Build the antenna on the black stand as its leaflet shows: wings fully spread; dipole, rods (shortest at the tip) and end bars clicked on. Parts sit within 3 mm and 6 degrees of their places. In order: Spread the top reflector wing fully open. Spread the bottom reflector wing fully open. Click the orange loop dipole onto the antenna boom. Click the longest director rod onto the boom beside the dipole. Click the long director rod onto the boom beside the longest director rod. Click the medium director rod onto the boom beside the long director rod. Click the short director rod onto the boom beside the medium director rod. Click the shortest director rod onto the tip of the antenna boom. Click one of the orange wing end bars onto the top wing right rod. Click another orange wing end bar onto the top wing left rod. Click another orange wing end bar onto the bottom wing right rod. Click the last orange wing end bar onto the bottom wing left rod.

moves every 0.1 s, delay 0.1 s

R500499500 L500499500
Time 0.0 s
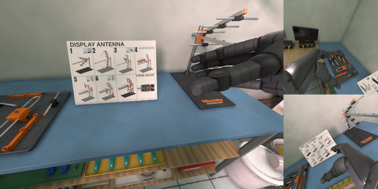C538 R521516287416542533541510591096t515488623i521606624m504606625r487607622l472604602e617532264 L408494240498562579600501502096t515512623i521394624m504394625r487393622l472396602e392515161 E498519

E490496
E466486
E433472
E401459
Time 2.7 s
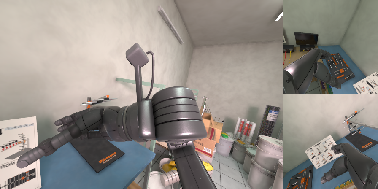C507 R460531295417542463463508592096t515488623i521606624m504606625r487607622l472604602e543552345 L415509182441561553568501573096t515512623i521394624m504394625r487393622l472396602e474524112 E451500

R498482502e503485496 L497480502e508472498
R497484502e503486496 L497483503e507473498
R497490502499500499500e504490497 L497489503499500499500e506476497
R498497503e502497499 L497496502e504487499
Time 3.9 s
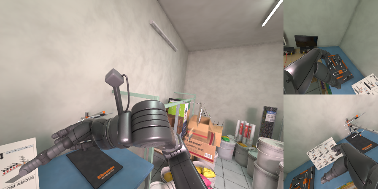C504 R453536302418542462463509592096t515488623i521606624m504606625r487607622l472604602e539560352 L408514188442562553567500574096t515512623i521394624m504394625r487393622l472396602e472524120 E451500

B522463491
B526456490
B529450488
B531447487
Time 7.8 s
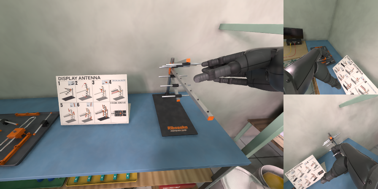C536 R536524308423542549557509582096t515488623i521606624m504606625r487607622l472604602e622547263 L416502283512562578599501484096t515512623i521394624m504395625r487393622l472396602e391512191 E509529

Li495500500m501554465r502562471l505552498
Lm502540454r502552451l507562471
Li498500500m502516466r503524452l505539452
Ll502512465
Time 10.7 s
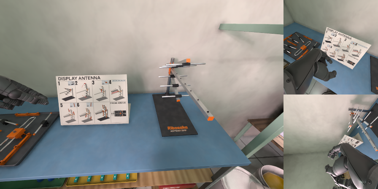C536 R566476294414449492466545583030t515524624i524568625m506568625r490540566l478539560e626564256 L428548311558578526565476428010t516473624i516438624m506456574r490460565l479461560e363541235 E509529

R508467494495484525500t500502500i500499500m500499500r499500500l501500500 L514541529494517499500t499501500i499495501m500500501r500500501l500501500
R506469495494485525500t501510498i500495499m500494499r500500499l500500498 L520539530498517500500t499501500
R505473497493485525500t499492502i500505501m500504502r500500501l500500501 L526534531502517501500
R505477499493485525500i500504501m500503501 L532526531507515502500e517559559
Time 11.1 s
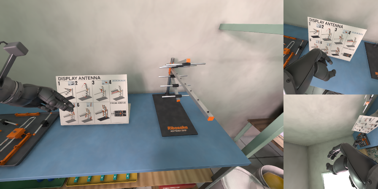C536 R570462291439423481436534569017t516532623i523563625m506564624r490540565l479539559e622566263 L434564321562578506547470417012t515472624i515435625m506456574r490460566l479461560e363551248 E509529

R506482502492485525500 L536517529511513503500l500499500e521545549
R507486503491485525500 L537509526514511504500
R507490503490485524500 L538503523516510504500
R506494505489486523500 L538499520517509503500
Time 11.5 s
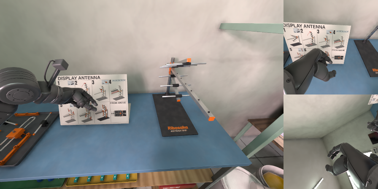C536 R575452292481403484412509546026t515526624i523567626m506567625r490540566l479539560e615571269 L451573335559581505527487405014t515474624i515433625m506456575r490460566l478461560e374575274 E509529

R507498508488486524500 L541496520517508502500
R508501510488486524500 L545496522516507501500
R509504512488485523500 L549495522513507499500
R509506512487486522500 L549493521509506497500
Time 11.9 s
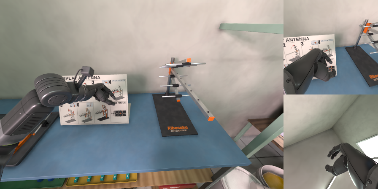C536 R579451297515401499405486529026t515526625i523567626m506567625r490540566l479539560e615574268 L467572344558580516515508402014t515474624i515433625m506456575r490460566l478461560e384581285 E509529

R509507513486486522500 L549492519505504496500
R509508513486486523500 L549491517501503495500
R509509514485487522500 L549490516499503493500
R508509515485487522500 L550491516497503492500
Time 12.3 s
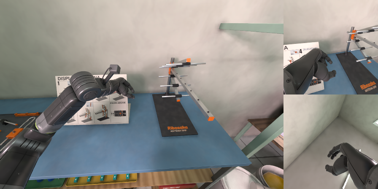C536 R584456305547417529412455513026t515526625i523567626m506567625r490540566l479539560e619571264 L492569354564575516508515401014t515474624i515433625m506456575r490460566l478461560e406586301 E509529

R508510515484487522500 L550497514496502493500e541499519
R507511516484487522500 L548508513497501495500e538503514
R507511515484487521500 L540515509498500496500e531508507
R507511516483487521500 L528518505
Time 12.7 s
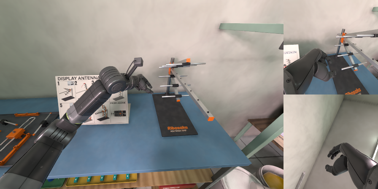C536 R589462313562445556429431511026t515526625i523567626m506567625r490540566l479539560e618567266 L514570359571570510505509401014t515474624i515433625m506456575r490460566l478461560e422587307 E509529

R506511516482487521500 L516513502
R505512516482487520500 L505506500
R505512517482487520500
R505513517482488520500
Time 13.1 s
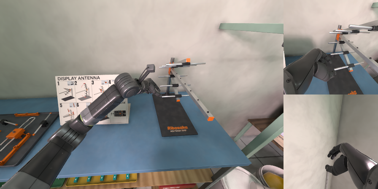C536 R592469321561479576448417518026t515526625i523567626m506567625r490540566l479539560e617563268 L520575361571569510506508401014t515474624i515433625m506456575r490460566l478461560e426589307 E509529

R504515517482488520500 L498499499
R503516518482488520500
R501517518482488520500
R498518519481488520500
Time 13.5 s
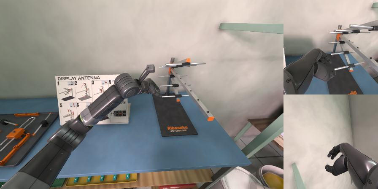C536 R594478330546519587470411535026t515526625i523567626m506567625r490540566l479539560e614558272 L520575361572569510506508401014t515474624i515433625m506456575r490460566l478461560e426589307 E509529

R496521519481488519500
R493523520481488519500
R490525520480489518500
R487526520480489518500
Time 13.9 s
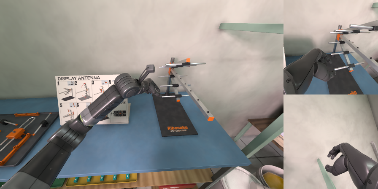C536 R592489339519554582487418556026t515526625i523567626m506567625r490540566l479539560e610555276 L520575361572569510506508401014t515474624i515433625m506456575r490460566l478461560e426589307 E509529

R485528520480488518500
R482530520479488518500
R481531520479489518500
R480532521479489518500
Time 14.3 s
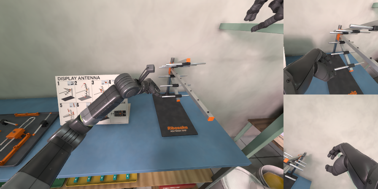C536 R584503348487578562496437578026t515526625i523567626m506567625r490540566l479539560e604555281 L520575361572569510506508401014t515474624i515433625m506456575r490460566l478461560e426589307 E509529

R478536521482490515500
R477540520486493511500
R479538517491496507500
R484530512497498503500
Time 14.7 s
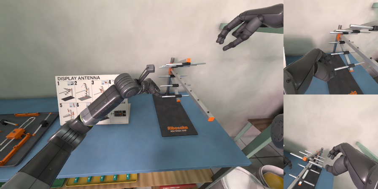C536 R574520356460585535495460592026t515526625i523567626m506567625r490540566l479539560e598559286 L520575361572569510506508401014t515474624i515433625m506456575r490460566l478461560e426589307 E509529

R489518506
R495507501
hold
hold
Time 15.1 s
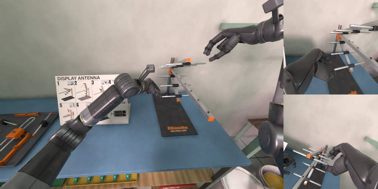C536 R569529360457585532495463593026t515526625i523567626m506567625r490540566l479539560e596566286 L520575360572569510506508401014t515474624i515433625m506456575r490460566l478461560e426589307 E509529

hold
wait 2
R499497499 L499498499
hold
hold
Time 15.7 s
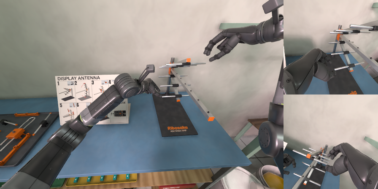C536 R569529360458585532495463593026t515526625i523567626m506567625r490540566l479539560e596566286 L520575360572569510506508401014t515474624i515433625m506456575r490460566l478461560e426589307 E509529

hold
R496505500t501504500i500498500m500499500 L504504499t500499500i500501500
R493511502t501509498i500496499m500497499r500500499l500500498 L509508499t501494499i501505499m500500498r500500499l501500499
R492514504t500504499i500498499m500498499r500501500l500500499 L512510500500501500500t500499500i500501500m500500499l501500500
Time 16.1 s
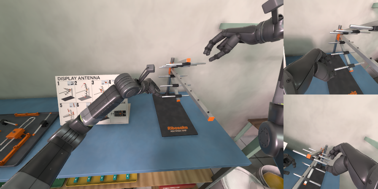C536 R569530360458585532495463593025t515527625i523567626m506567625r490540566l479539560e595567286 L521576361572569510506509401013t515474624i515434625m506456575r490460566l478461560e426589307 E509529

R492514504t500501500i500498500m500498500r500500501 L513510500t500495499i500504499m500500499r500500498l500500499
R492513503t500501501i500497501m500496501r500500501l500500501 L512511500t500500501i499499501m500500501r500500501l500500501
R492512502 L511510500t500498501i500502501r500500501
R494507501t500503500i500495500m500495500 L506505499t500498501i500503501
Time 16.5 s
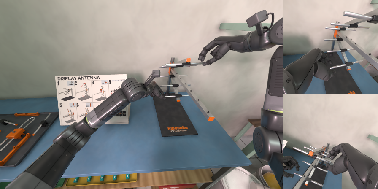C536 R565537362458585532495463593016t515532624i523562626m506563625r490540566l478539559e594573286 L527581361572569509505508400008t515470624i515436625m506456574r490460566l479461559e431592307 E509529

Rt500504500i500495500m500495500 Lt500495500i501506500
Rt500503499i500498499m500498499r500500499 Lt500494500i501505500
R499497499t500507498i499496498m500497498r500500498l501500498 L499500500501500500500t500494498i501506498m500500499r500500499l500500499
R499491502501500500500t501511496i499494497m500496497r500500497 L499505503t500498500i500502500m500501500
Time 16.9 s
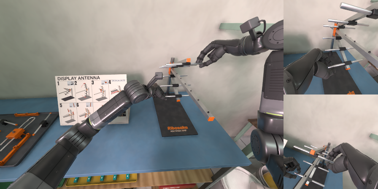C536 R564538362458585532495462593008t515536624i524559626m506558625r490540566l478539560e594574286 L528582361572569509505508400001t515465625i516441626m506456574r490460566l479461560e431592306 E509529

R499484505503500501500t501511496i499494498m500495498r500500497l501500497 L499512506501500500500m500501500
R499477510506500502500r500500497 L498520510503500499500t500497499i500502499
R499472514508499502500r500500497l501500498 L498526514504500499500t500499500i499500500m500499500r500500501
R499469519509499502500r500500497l500500498 L498529519504500499500i500499500e497511494
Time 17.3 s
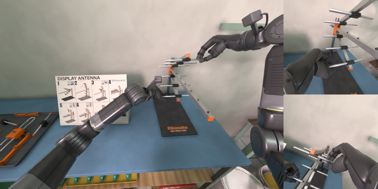C536 R564532365456583536495458591003t516538623i523557624m506556624r490540563l479539557e592570288 L528588364572569511505511401000t515463624i516444625m506457574r490460566l479461559e431595305 E509529

R498469523510500502500r500500497l500500498 L497530524505500499500e499509495
R498470527510500502500r500500497l500500498 L497529528505499499500e502508496
R498473529510499502500 L497525530505499499500
R498478530510499502500t499508497i499494498r500501498l500501498 L498521531505500499500
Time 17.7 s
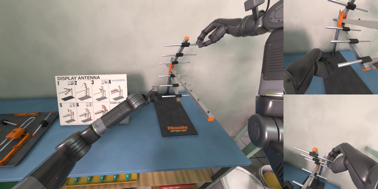C536 R564518378453575547495445583003t516539623i523557625m506556624r490540559l479540554e587558292 L527602376573567516505518402000t515463624i516443625m506456574r490460566l479461559e431600302 E509529

R497482530510500502500 L498517530504500499500
R497486527509500501500 L498512527504500499500
R498490523507500501500m500496498r499501499l500501499 L498508523504500500500
R498493517505500501500 L498504518503500500500
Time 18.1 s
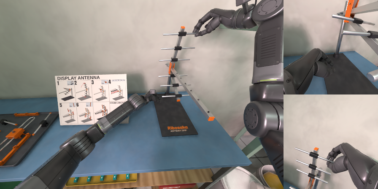C536 R563511389451568554495436576003t516539622i523557625m506556624r491541557l479540552e582551293 L527609388573565519505523403000t515463624i516443625m506456574r490460566l479461559e434599303 E509529

R498495512504500501500 L498501512
R499497506t499508498m499495497r500502499l500501499 L499500506
Rt499508498i500499500m500498499r500501499 Lt500503500i499497500
R498501501t500505499i500502501m500501501r500499500l500499500 L500499499t500509500i499491500
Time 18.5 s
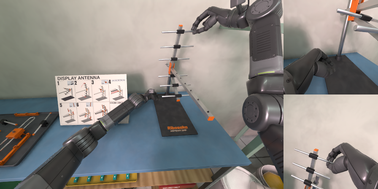C536 R563509395449564558496432573003t516535624i522553623m506554623r490542556l478542551e579547294 L526611394573565521505526404000t515463624i516443625m506456574r490460566l479461559e437597305 E509529

R498502500t500502499i500503501m500502501r500499501l500499501 L499499498t500509500i499491500
Rt500501499i500504501m500503501 L499499498
Rt500500499i500503500m500503500
Rt500499499i500503500m500504500
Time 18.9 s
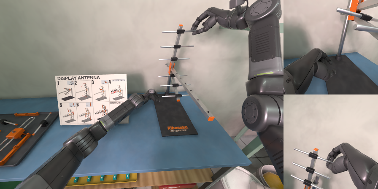C536 R563510395450564558496432573007t516535624i523556625m506556624r490541557l478541552e580548294 L526611393573565521505526403011t515472624i515435625m506456574r490460566l479461559e437597304 E509529

R499497496t500496500i501506500m500507500r500500501l501500501
Rt499494501i501507501m500507501r500499504l501498503
Rt499494501i501506501m500505501l501498503
R500500498t499497501m500503501l501498503
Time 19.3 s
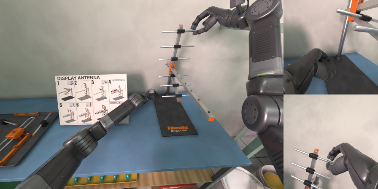C536 R563509395450564558496431573017t516531623i523563625m506563624r490541558l478540553e580548294 L526610393573565521505526403012t515472624i515434625m506456574r490460566l479461559e436598304 E509529

R500500497r500500505l500500504 L500499498
Ri500501500l500500504
Rr500500504
hold
